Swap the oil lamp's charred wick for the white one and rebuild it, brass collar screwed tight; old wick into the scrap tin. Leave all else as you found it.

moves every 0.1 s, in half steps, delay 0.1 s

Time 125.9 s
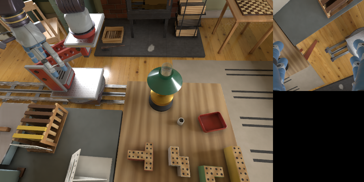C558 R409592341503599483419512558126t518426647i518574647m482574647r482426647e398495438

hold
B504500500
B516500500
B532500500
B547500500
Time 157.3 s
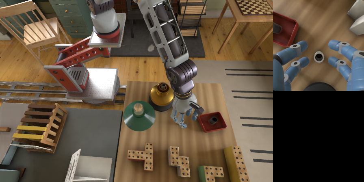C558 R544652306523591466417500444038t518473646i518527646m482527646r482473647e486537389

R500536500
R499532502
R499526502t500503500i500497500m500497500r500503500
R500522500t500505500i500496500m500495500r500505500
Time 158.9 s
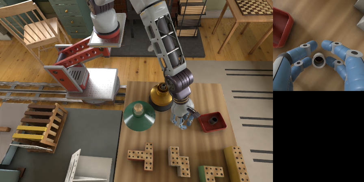C558 R544662306523591466417500444006t518492646i518513646m482521647r482479646e488543386

Ri500496500
Ri500496500
Ri500496500
Ri500495500
Ri500499499m500498499
Rt500504498i500495497m500494498r500505499
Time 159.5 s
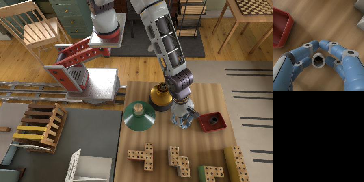C558 R544662306523591466417500444000t518495647i518509647m482521647r482478646e488543386

Rt500501500i500498500m500499500r500500501
Rt500501500i500499500r500500501
R500494500t500504498i500495498m500496499r500504499
R500474500i500494497m500494498r500506498
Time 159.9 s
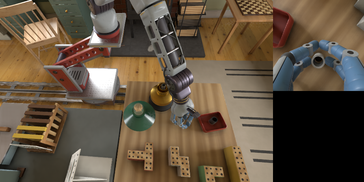C558 R544662306523591466417500444000t518495647i518509647m482520647r482478647e488543386

R500448500m500496498r500504498
R501422498i500495498m500496499
R500408500
R496398507
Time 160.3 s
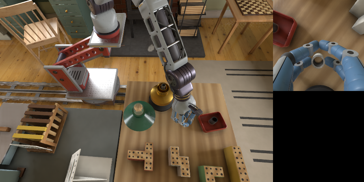C558 R544653306523591466417500444000t518496646i518508646m482519646r482479646e487538389

R488400518
R476408535
R464420553t500503499i500496498
R456434569
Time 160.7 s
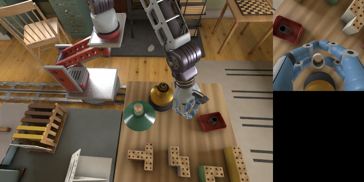C558 R541633310523591466417500444000t518496646i518508646m482519646r482479646e481526397

R450446577t500502499
R448452581
R448454581
R450460577
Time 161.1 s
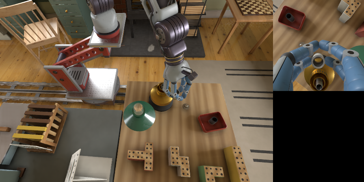C558 R531621324524591466417500444000t518495646i518508646m482519646r482479646e472512410

R457476567
R471504543
R487524520
R497522505
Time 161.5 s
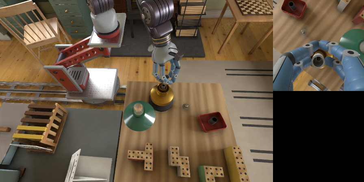C558 R522616338524591466417500444000t518495646i518508646m482519646r482479646e465503422

R499508502500498500500
hold
hold
Ri500497498
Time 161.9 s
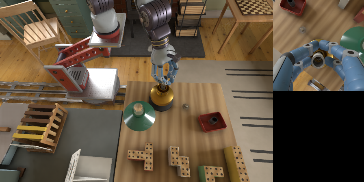C558 R522619338524591466418500443000t518495646i518508646m482519646r482479646e465504421

hold
hold
hold
Ri500496499
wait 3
R500510500499500502500
R498520499
R500528500497500501500
R498526499
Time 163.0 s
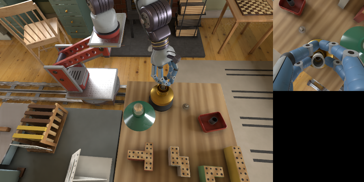C558 R522621338523591466418499443000t518495646i518508646m482519646r482479646e466504420

R500528500
R500528500
R499530502
R500528500
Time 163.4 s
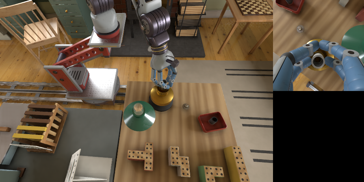C558 R522627338523591465418499443000t518495646i518508646m482519646r482479646e468506417

R500528500
R500526500
R500516500
hold
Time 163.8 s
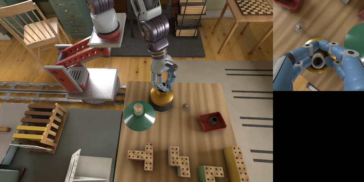C558 R522632338523591465418499443000t518495646i518508646m482519646r482479646e470508415

R500500500
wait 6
Rt500500499i500498499m500497499
Rt500491500i500506500m500501500r500499500
Rt500481500i500516500m500506500r500496500
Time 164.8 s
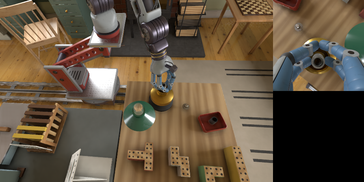C558 R522633338523591465418499443000t518494646i518508646m482519646r482479646e470509414

Rt500479501i500520501m500508501r500494501
Rm500507500
Ri500508500
Ri500502500r500499500
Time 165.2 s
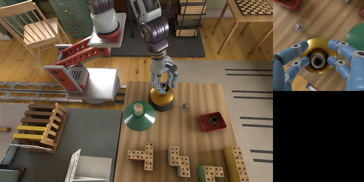C558 R522633338523591465418499443038t518473647i518527647m482526647r482474647e470509414

hold
hold
Rt500501500
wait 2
R500474500t500503500i500497500m500497500r500502500
R504450498t500505499i500494499m500495499r500506499
R530456489502498501500t500502500i500499500m500499500r500501500
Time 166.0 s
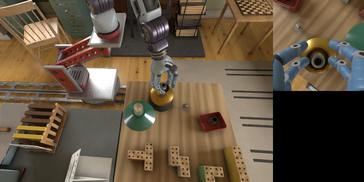C558 R522632338523591465418499443037t518474647i518527647m482527646r482473647e469508415

R562490477502494501500i500499500m500499500r500501500
R585524468502492501500
R593540466501490498500
R596552466501490498500
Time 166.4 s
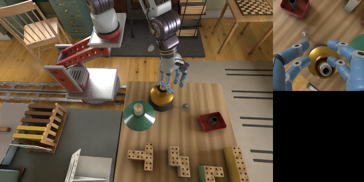C558 R532628334524591466420499440033t518476647i518525646m482524646r482476646e473510413

R592556468501492498500
R575570471500494500500
R555580479500494500500
R530574489
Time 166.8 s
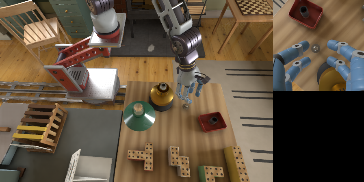C558 R550639328526592469423500436033t518476647i518524646m482524646r482476647e486523404

R512556496
R503530499
hold
hold
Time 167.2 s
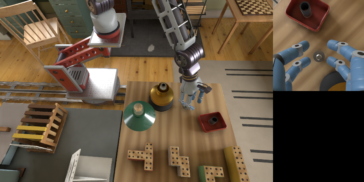C558 R554651327526592469424500435033t518476647i518524646m482524646r482476647e491531399

hold
R497518501
R497536501
R497546501
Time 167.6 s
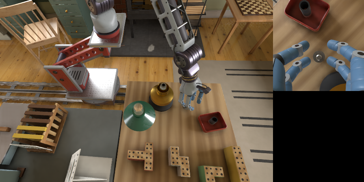C558 R554653327526591469424500435033t518476647i518524646m482524646r482476647e492532399

R500540500t500503499i500499500r500502500
R500534500t500506499i500495500m500496500r500505500
R500526500t500505500
R500514500t500504500i500495500m500496500r500505500
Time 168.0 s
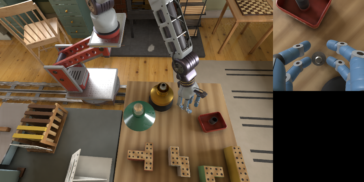C558 R554661327526591469424500435026t518480646i518522647m482523646r482478647e494536396

Rt500504500i500495500m500496500r500505500
Rt500505500i500495500m500496500r500505500
Ri500495500m500496500r500505500
Rt500504500i500495500m500496500r500505500
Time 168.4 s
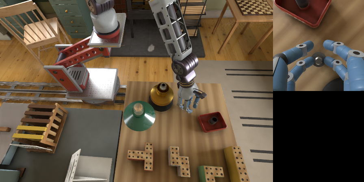C558 R554663327526591469424500435015t518485646i518516647m482518646r482484647e494538395

Rt500504500i500495500m500496500r500505500
Rt500504500i500495500m500496500r500505500
Rt500504500i500495500m500501500r500500499
Rt500504500i500495500r500500499
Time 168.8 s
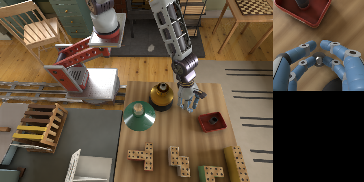C558 R554662327526591469424500435005t518490646i518511647m482516647r482487647e494537396

Rt500504500i500495500
Rt500504500i500495500
Rt500502498i500495497m500494498r500506498
Rt500506496i500489494m500487495r500512495
Rt500501498i500496497m500494498r500505498
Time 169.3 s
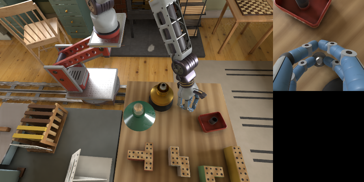C558 R554662327526591469424500435000t518493647i518507647m482517646r482487646e494538395

Ri500498499
Ri500498499m500496499r500504499
hold
hold
R500476500
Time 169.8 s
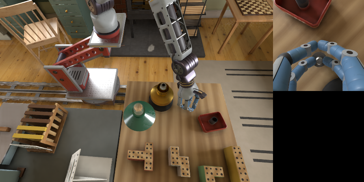C558 R554663327526591469424500435000t518493646i518506646m482516646r482487646e494538395

R500450500
R500420500
R498406499
R489392502
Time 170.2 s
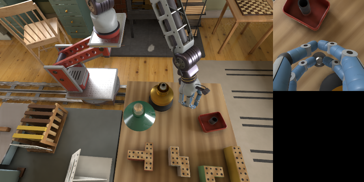C558 R554651327526591469424500435000t518493646i518506646m482516646r482487646e492533398

R474390509500502500500
R452400518500506500500
R432416526500508500500
R414430531502508501500
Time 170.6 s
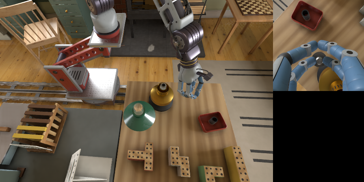C558 R547630329526591468423500437000t518493646i518506646m482516646r482487646e483520407

R409438535502508501500
R407444534502510501500
R415456532500510500500
R438486523
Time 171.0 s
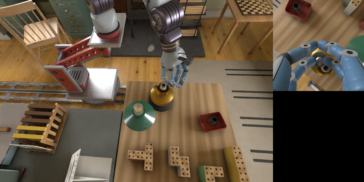C558 R528618336524591467419500441000t518493646i518506646m482516646r482487646e470507417

R467518514
R487526505502502501500
hold
hold
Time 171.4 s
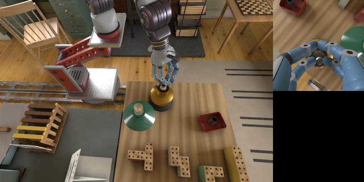C558 R522620338523591466418500443000t518493646i518506646m482516646r482487646e465504420

hold
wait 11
R502508501
R502516501
R502524501
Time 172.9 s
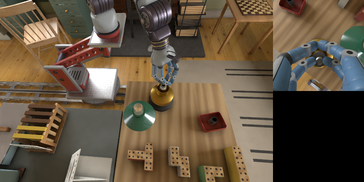C558 R522620338523591466418500443000t518493646i518506646m482516646r482487646e466504420

R500524500
R500524500
R500522500
hold
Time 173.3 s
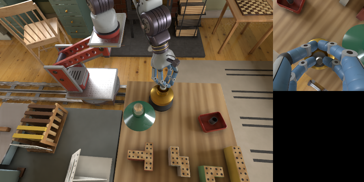C558 R522625339523591466418500443000t518493646i518506646m482516646r482487646e467506418

R500504500
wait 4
Rt500501500i500499499m500496499r500504499
Rt500494501i500506501m500501500r500498500
Rt500486501i500515501m500506500r500491500
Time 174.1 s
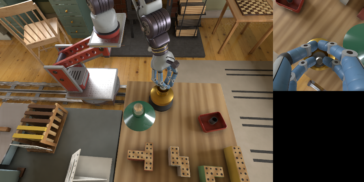C558 R522627338523591466418500443000t518493646i518506646m482516646r482487646e468506417

Rt500484501i500517501m500508500r500489500
Rm500507500r500490500
Ri500507500
Ri500503500r500498500
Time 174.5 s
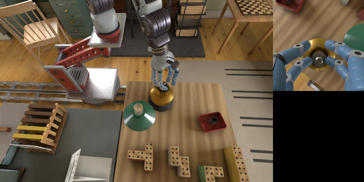C558 R522627339523591466418500443028t518477647i518521647m482522646r482478647e468506417

hold
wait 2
R500478500t500497500i500503500m500503500r500497500
R497456498t500494500i500506500m500506500r500494500
R480448484500504500500t500491500i500509500m500509500r500491500
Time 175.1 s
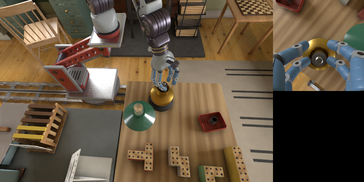C558 R522626339523591467418500443034t518475647i518525647m482525646r482475647e467506418

R460462466502510501500t500489500i500511500m500511500r500489500
R440482450502514501500i500509500m500509500r500491500
R427498441502518501500
R420508436503518502500
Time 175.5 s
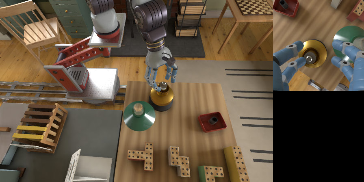C558 R515618333521592466415500448056t518464647i518535647m482535646r482464647e463504419

R422508437503518502500
R425508439502518501500
R431508446502518501500
R445504456501514503500
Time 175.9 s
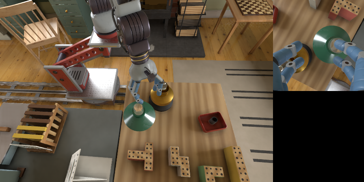C558 R499619320516592465409501459060t518462647i518538647m482538646r482462647e459507412

R463504470501508503500
R481502485500504500500
hold
hold
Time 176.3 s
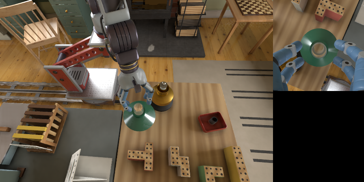C558 R491620313513593465406500466060t518462647i518538647m482538646r482462647e456508408

R500500500
hold
R500510500t500501500i500499500m500499500r500501500
R500528500t500506499i500492499m500492499r500508499
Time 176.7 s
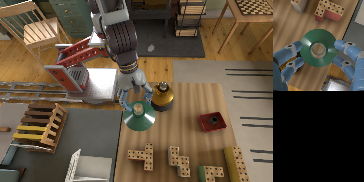C558 R491620313513593465406500466060t518462647i518538647m482538646r482462647e456508408

R502546501t500502500i500498500m500499500r500501500
R502552501t500504499i500494499m500495499r500506499
R502548501t500509498i500488498m500488498r500512498
R500542500t500503500i500497500m500497500r500503500
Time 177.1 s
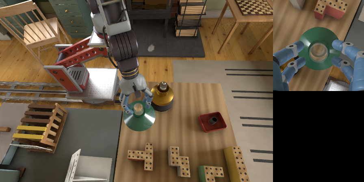C558 R491629313513593465406500466050t518466646i518533646m482533646r482467646e458511404

R500528500t500504501i500497501m500497501r500503501
R500514500t500502501i500497501m500498501r500502501
Rt500504501m500497501
Rt500505500i500495500m500496500r500505500
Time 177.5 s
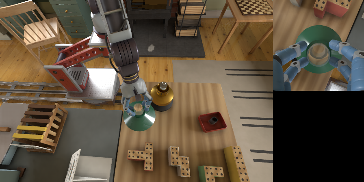C558 R491634313513593465406500466038t518472646i518526647m482527646r482473646e459513401

Rt500505500i500495500m500496500r500504500
Rt500506500i500495500m500496500r500504500
Rt500505500i500495500m500496500r500504500
Rt500505500i500495500m500496500r500504500
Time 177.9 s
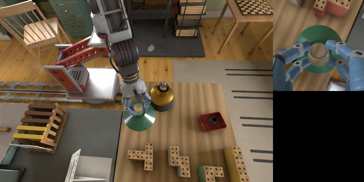C558 R491634313513593465406500466026t518479647i518521647m482523646r482477646e459513401

Rt500502500i500498500m500498500r500501500
Rt500508497i500488496m500488497r500511497
Rt500515494i500479491m500479492r500521492
Rt500519492i500474488m500474489r500526489
hold
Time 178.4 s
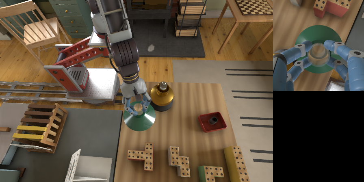C558 R491634313513593465406500466020t518482646i518518646m482521646r482480646e459513401

Rt500516493r500525489
hold
hold
R500474500
R500444500
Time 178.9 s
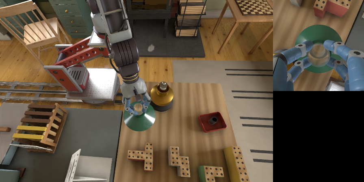C558 R491634313513593466406500466018t519483646i518517646m482520646r482480646e459513401

R500412500
R500396500
R505386503
R512386508500498500500
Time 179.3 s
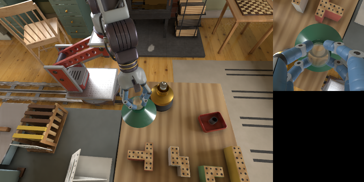C558 R491616313513593465406500466018t519483646i518517646m482520646r482480646e456508408

R525394524502494501500
R539404539503490502500
R556420553503486502500
R567436562503484502500
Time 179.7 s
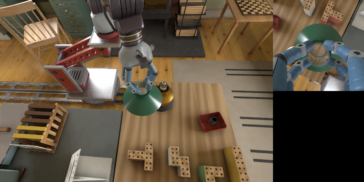C558 R497595319514593467408500461018t519483646i518517645m482520646r482480646e454502419

R571446570503482502500
R573450571503480502500
R574456569504480501500
R570466564504482501500
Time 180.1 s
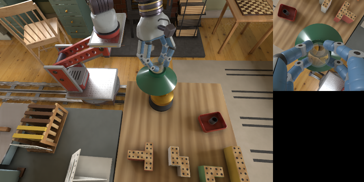C558 R511585333516594470414499450018t519483646i518517645m482520646r482480646e456499429

R549496545504488501500i501477490m501476490r501526488
R524522526
R506526509
hold
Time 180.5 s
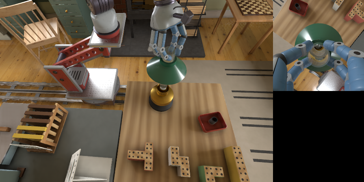C558 R520585341518595474417500444018t519483646i518517645m482520646r482480646e457498432

hold
R498498499500498500500
hold
hold
hold
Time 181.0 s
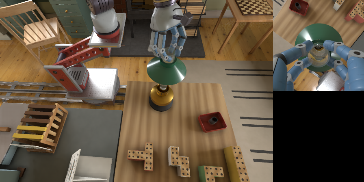C558 R520585341518595474418500443018t519483646i518517645m482520646r482480646e457498432

R500514500501500498500t499514494i501478490m501476489r501526488
R500530500i501478490m501476489r501526488
R501544498501500498500i501478490m501476489r501526488
R500544500i501478491m501476490r501526488
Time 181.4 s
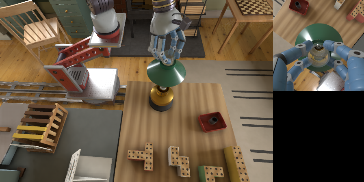C558 R520589341519595474418501443018t519483646i518517645m482520646r482480646e458498431

R500544500i501478491m501476490r501526488
R500538500i501478491m501476490r501526488
R500534500i501478491m501476490r501526488
R499528502i501478491m501476490r501526488
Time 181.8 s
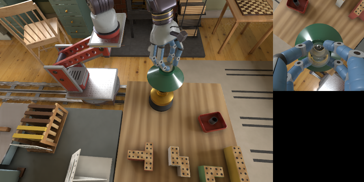C558 R520598341519595474418501443018t519483646i518517645m482520646r482480646e460499428

R499526502i502478491m502476490r501526488
R499526502i502478491m502476490r502526488
R500516500i502478491m502476490r502526488
R500504500i502478491m502476490r502526488
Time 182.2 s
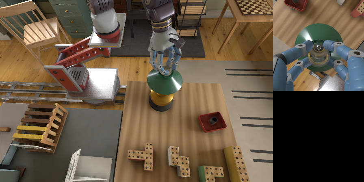C558 R520604341519595474418501443018t519483646i518517645m482520646r482480646e461500427

Ri502478491m502476490r502526488
Ri502478491m502476490r502526488
Ri502478490m502476489r502526487
R500500500t499507497i501488496m501487496r501514495
Rt500499500i500499500m500499500r500501500
Ri500501500m500501500r500499500
hold
Rt500500499i500501500m500500499r500500499
Rt500499500m500501500r500499500
Rt500495500i500505500m500504500r500495500
Rt499489500i500511500m500510500r500491500
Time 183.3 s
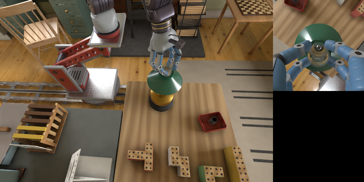C558 R520604341519595474418501443023t519480646i518519646m482523646r482477646e461501426

Rt499485500i500515500m500513500r500487500
Rt500487500i500514500m500513500r500488500
Rm500508500r500493500
Rm500503500
